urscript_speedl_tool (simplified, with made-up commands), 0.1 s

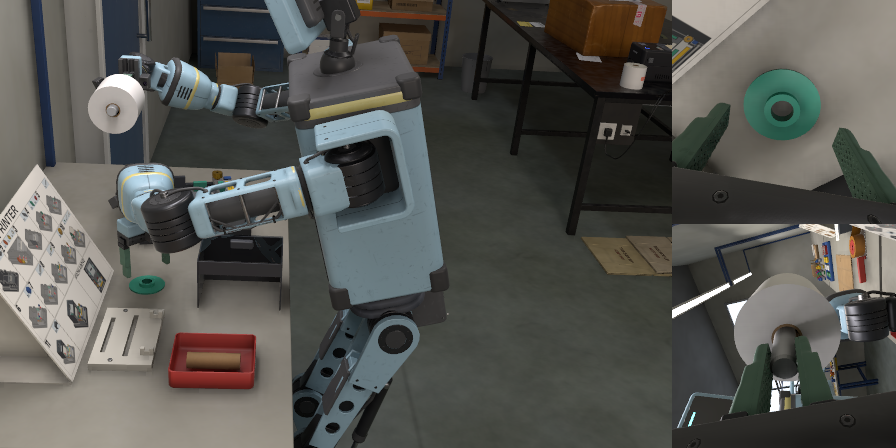R -445 566 1779, 6 -4 -100, 0 100 -4, 21. L -363 905 1587, 1 100 0, 71 -1 70, 90. Base. Camera 959, 3 44 90, 100 -7 0

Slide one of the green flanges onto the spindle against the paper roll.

right: speedl(in_tool([0.000, 0.000, 0.000, 0.00, 0.00, 0.00]), a=5)
right: rq_move(255)
left: speedl(in_tool([-0.002, -0.011, 0.087, 0.00, 0.05, -0.01]), a=5)
left: rq_move(129)
set_base([0.000, 0.000, 0.00])
